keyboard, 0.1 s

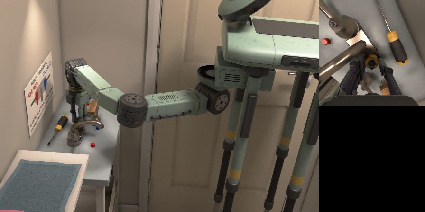R -287 907 1449, 0 100 0, -81 0 59, 35. Camera 954, 3 49 87, 100 -6 0

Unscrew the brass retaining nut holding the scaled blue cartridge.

> q11 x4
